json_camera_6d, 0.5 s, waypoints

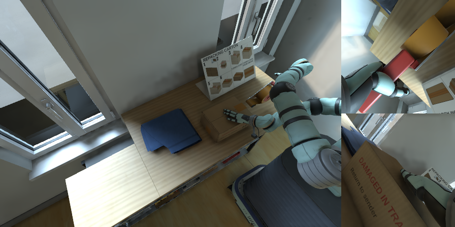R 376 52 1029, -17 35 92, -72 -68 12, 26, tips 46 87 62, 23 121 81, 4 130 84. L 653 -228 1059, -24 -42 87, -61 -64 -47, 0, tips 16 -22 107, 16 -29 70, 3 -26 66. Base. Camera 983, -7 -55 -83
{"right": {"position": [0.376, 0.052, 1.029], "rotation": [-0.673, 0.640, -0.371, -0.719, -0.684, 0.124], "gripper": 0.026, "thumb": [0.046, 0.087, 0.062], "index": [0.023, 0.121, 0.081], "middle": [0.004, 0.130, 0.084]}, "left": {"position": [0.653, -0.228, 1.059], "rotation": [-0.757, 0.645, 0.101, -0.607, -0.637, -0.475], "gripper": 0.000, "thumb": [0.016, -0.022, 0.107], "index": [0.016, -0.029, 0.070], "middle": [0.003, -0.026, 0.066]}, "base": [0.000, 0.000, 0.000]}

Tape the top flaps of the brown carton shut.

{"right": {"position": [0.378, 0.057, 1.037], "rotation": [-0.677, 0.637, -0.368, -0.723, -0.671, 0.168], "gripper": 0.011, "thumb": [0.046, 0.087, 0.062], "index": [0.022, 0.110, 0.091], "middle": [0.001, 0.111, 0.100]}, "left": {"position": [0.640, -0.208, 1.074], "rotation": [-0.781, 0.623, 0.043, -0.554, -0.661, -0.506], "gripper": 0.000, "thumb": [0.016, -0.026, 0.106], "index": [0.016, -0.027, 0.065], "middle": [0.003, -0.027, 0.060]}, "base": [0.000, 0.000, 0.000]}
